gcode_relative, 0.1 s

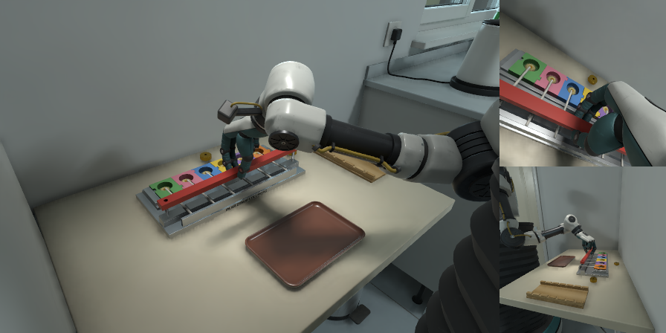R 428 -387 69, 6 3 -100, 65 -76 1, 15, tips 15 32 124, 24 61 125, 6 63 125, -10 43 56, -22 41 51. Base. Camera 353 166 425, 8 -85 -53, -99 -10 2

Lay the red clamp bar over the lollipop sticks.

G91 G1 X1.1 Y-0.2 Z-1.0 A0.0 B-0.5 C0.0 S0.1
